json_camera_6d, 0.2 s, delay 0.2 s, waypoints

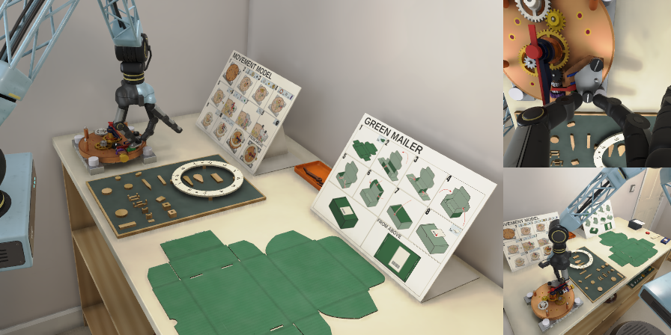R -352 -100 1665, -4 87 48, 88 -19 43, 16, tips 0 -19 175, 30 122 160, 0 19 178, -30 123 158. Base. Camera 804, 5 -88 -47
{"arm": {"position": [-0.352, -0.100, 1.665], "rotation": [-0.467, -0.445, 0.764, 0.883, -0.192, 0.428], "gripper": 0.016, "thumb": [0.000, -0.019, 0.175], "index": [0.030, 0.122, 0.160], "middle": [0.000, 0.019, 0.178], "ring": [-0.030, 0.123, 0.158]}, "base": [0.000, 0.000, 0.000]}

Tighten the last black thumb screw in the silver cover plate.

{"arm": {"position": [-0.352, -0.100, 1.666], "rotation": [-0.413, -0.455, 0.788, 0.909, -0.165, 0.382], "gripper": 0.012, "thumb": [0.000, -0.015, 0.175], "index": [0.030, 0.125, 0.157], "middle": [0.000, 0.015, 0.176], "ring": [-0.030, 0.125, 0.157]}, "base": [0.000, 0.000, 0.001]}
